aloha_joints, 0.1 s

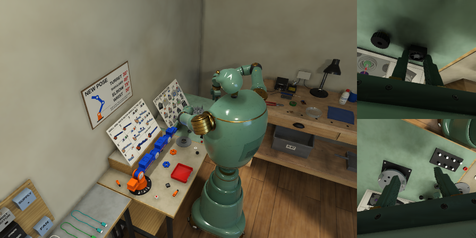R joints 112 49 -119 111 -108 84 -29, 436 -240 248, 1 1 -100, -89 45 0, 65. L joints 64 -8 -96 36 68 -82 124, 569 51 23, 34 30 -89, -65 76 1, 29. Torso joints 408. Base. Camera -744 947 1354, 65 -45 -62, -57 -82 -1
[1.126, -0.143, -1.680, 0.630, 1.179, -1.424, 2.169, 0.26, 1.961, 0.848, -2.085, 1.930, -1.884, 1.464, -0.514, 0.59, 0.408, 0.000, 0.000, 0.000]

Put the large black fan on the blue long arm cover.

[1.128, -0.140, -1.678, 0.637, 1.181, -1.430, 2.172, 0.00, 1.961, 0.848, -2.085, 1.930, -1.884, 1.464, -0.514, 0.59, 0.408, 0.000, 0.000, 0.000]
